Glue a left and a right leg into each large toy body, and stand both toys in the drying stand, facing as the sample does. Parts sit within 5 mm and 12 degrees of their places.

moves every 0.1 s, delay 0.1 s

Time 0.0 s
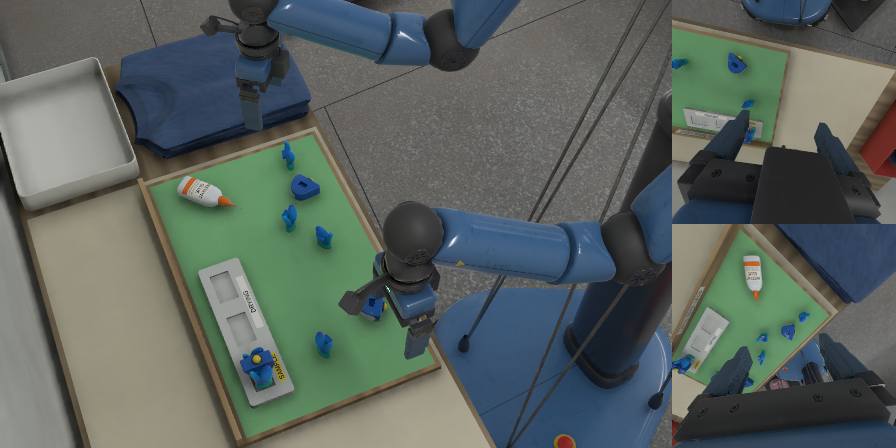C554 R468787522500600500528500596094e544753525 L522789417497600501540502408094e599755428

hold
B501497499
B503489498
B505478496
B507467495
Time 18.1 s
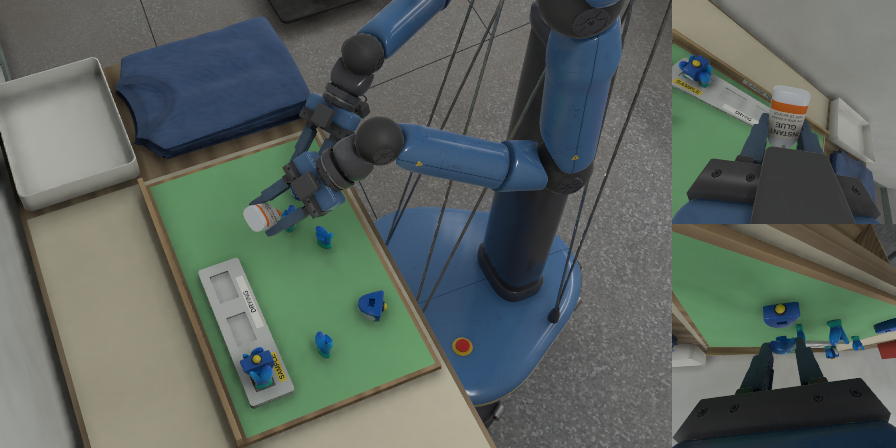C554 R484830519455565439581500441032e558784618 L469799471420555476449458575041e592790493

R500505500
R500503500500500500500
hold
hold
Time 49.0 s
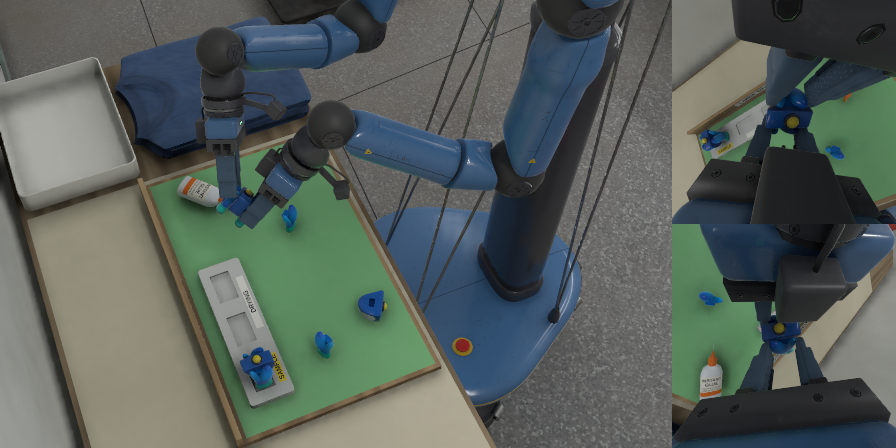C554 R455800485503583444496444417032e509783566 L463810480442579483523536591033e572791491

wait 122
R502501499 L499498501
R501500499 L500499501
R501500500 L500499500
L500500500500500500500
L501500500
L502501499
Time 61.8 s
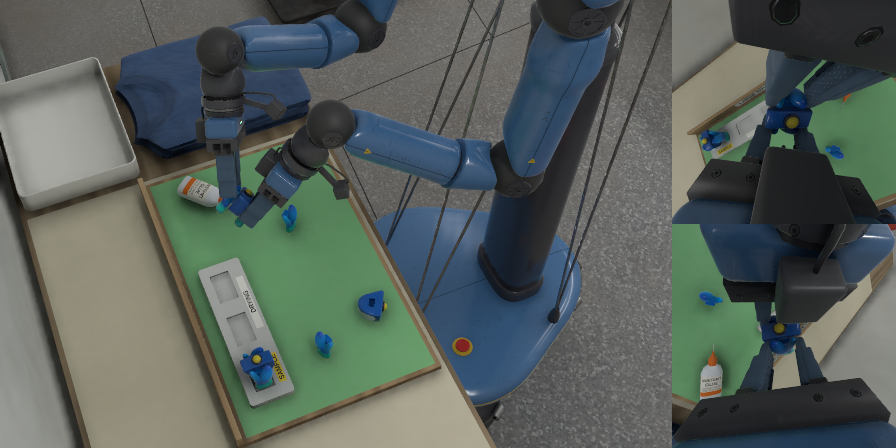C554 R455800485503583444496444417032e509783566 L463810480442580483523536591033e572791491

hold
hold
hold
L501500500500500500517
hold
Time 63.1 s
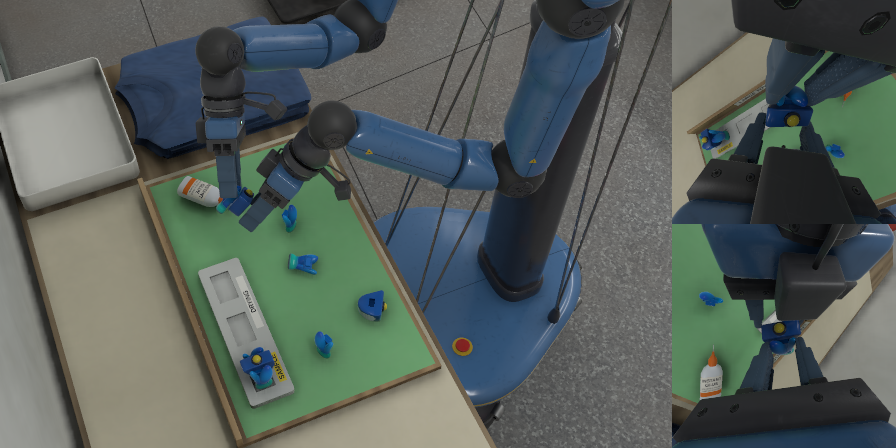C554 R455801485503583444496444417032e509783566 L463810480442580483523536591050e572791491

L513483502
L521482497
R500500499500501499500 L526486488500501498500
R499503496500506495500 L528500472501500494500
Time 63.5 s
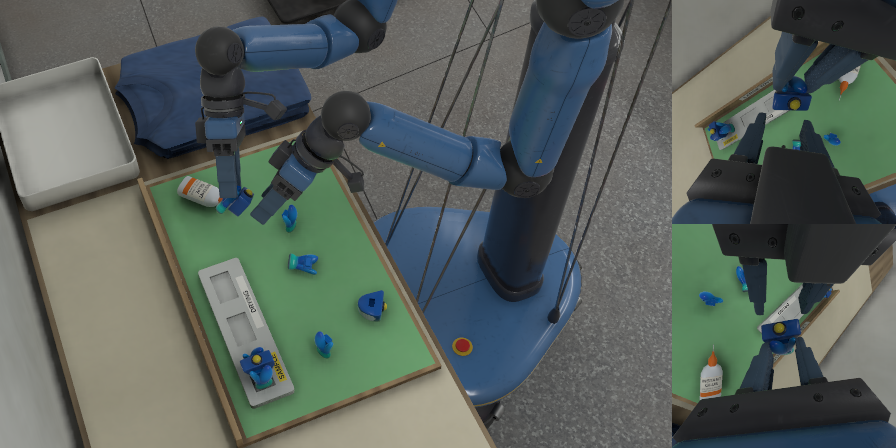C554 R455801485504583444495444417032e509783566 L472803478443580484524535590050e577791491

R496507492499512489500 L527514459502498490500
R492514486498520480500 L521517463503499490500
R489521481498527473500 L513513475502500493500
R488525478500530469500 L505507488501500496500
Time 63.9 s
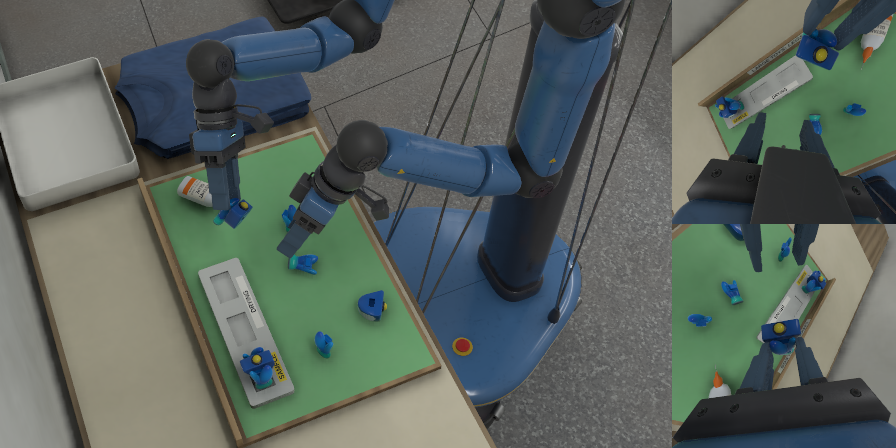C554 R453805480509581442464448423032e507782564 L481808464452587486527529592050e579791491

R488527479502531467500 L502502497
R490529481505529468500
R492530484507525470500
R495525490507518478500
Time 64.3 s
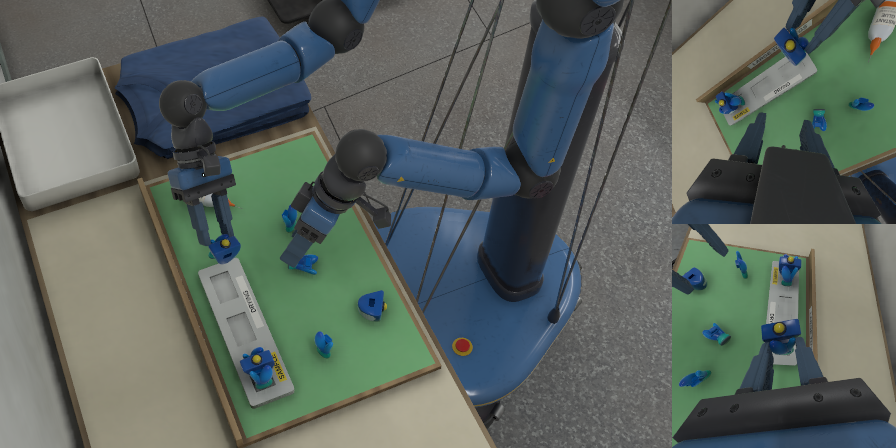C554 R449818471521577440416482448032e499776559 L482809463454588487527528592050e578791491

R497519496506511486500
R499513499503505493500
R500507500
R500503501
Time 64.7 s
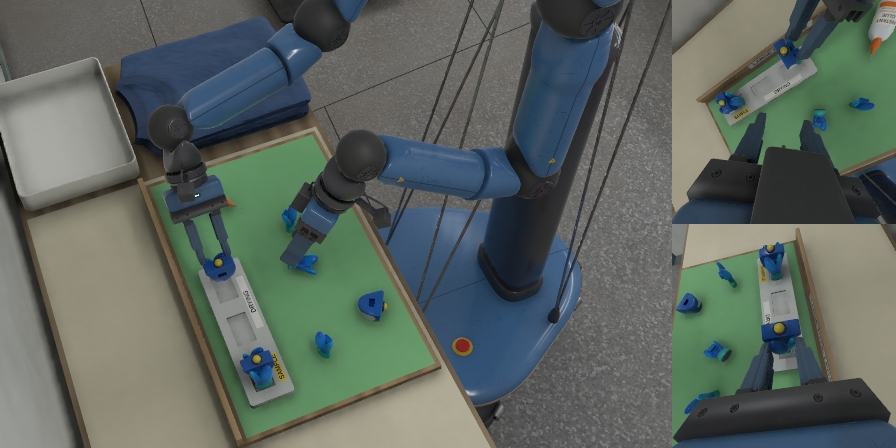C554 R447826469527576442408502460032e493771554 L481810462454588487527528592050e578791491

R500501500
R500501500
hold
hold
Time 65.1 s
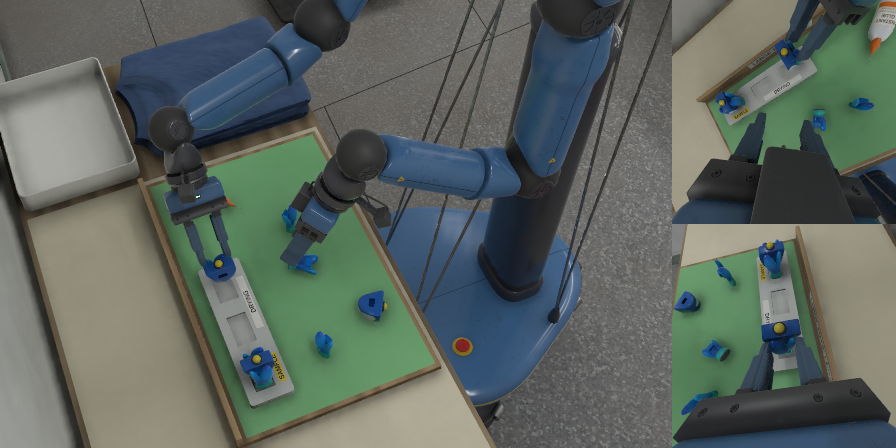C554 R447827469527576442408502460032e493771554 L482809463454588487527528592050e578791491

hold
L506507506504501501500
L513517514509502502500
L520530521514502503500
L523538526517502502500
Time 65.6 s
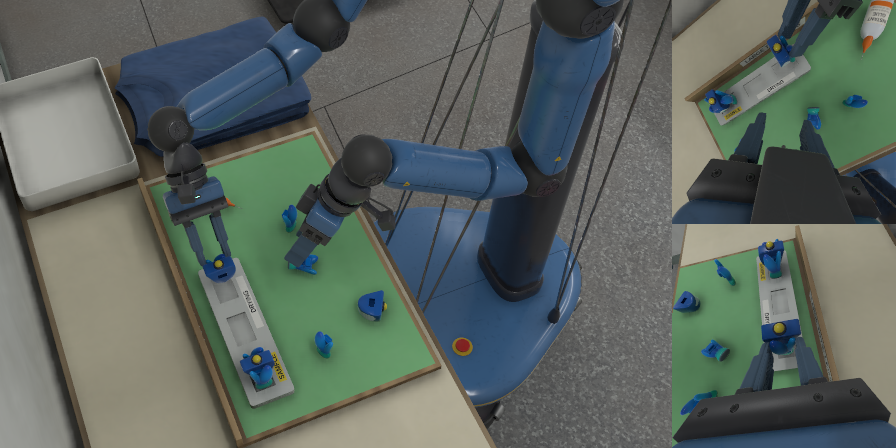C554 R447827469527576442408502460032e493771554 L485815467452588496529520594050e586791494

L517535522515502500500
L508527515511501499500
L501518508506500499500
L498511504
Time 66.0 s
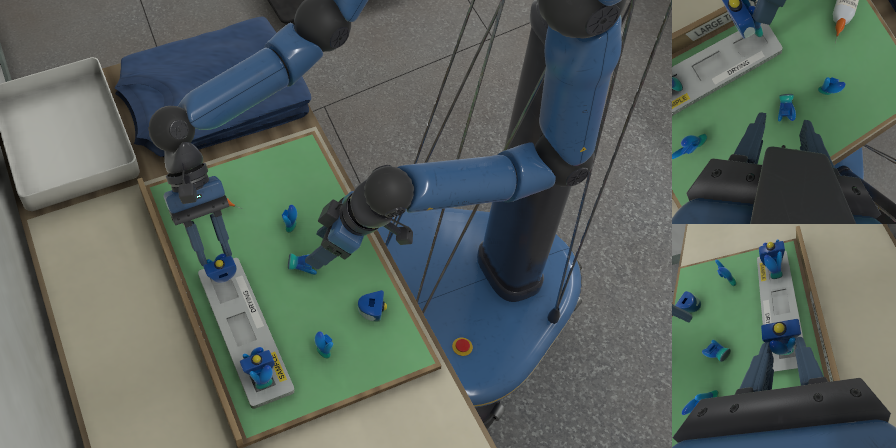C554 R448827469527577442408502460032e493771554 L491829475452587514530501595050e592790497

L498505501501501500500
L500502500
hold
hold
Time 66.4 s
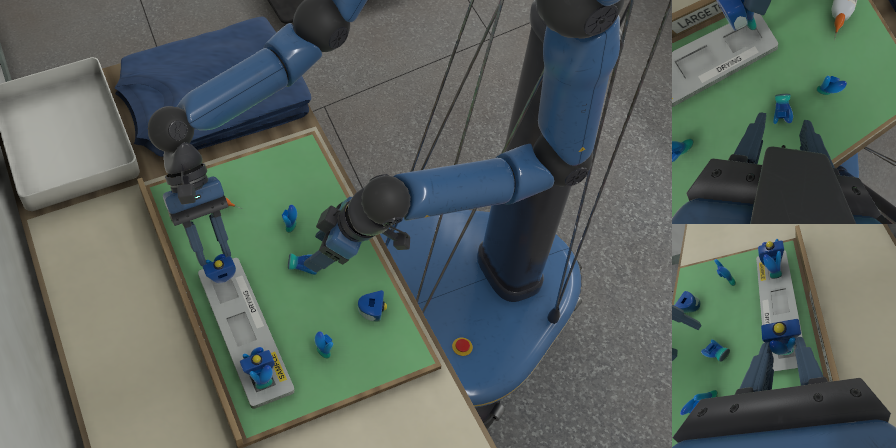C554 R447827469527576442408502460032e493771554 L490831476452586516531500595050e592790496

hold
L496508502499499500500
L492518504498499500500
L490522505
